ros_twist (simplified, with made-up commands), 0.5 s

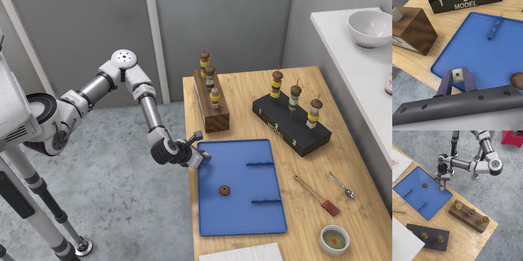R 677 -168 45, 70 10 -71, 15 -99 0, 25. Base. Camera 277 -837 1044, 33 58 -74, 84 -54 -5

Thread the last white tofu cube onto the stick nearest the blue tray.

twist: {linear: {x: 0.048, y: 0.036, z: 0.194}, angular: {x: 0.00, y: 0.00, z: -0.55}}
gripper: {position: 0.025}
cmd_vel: {linear: {x: 0.000, y: 0.000}, angular: {z: 0.000}}
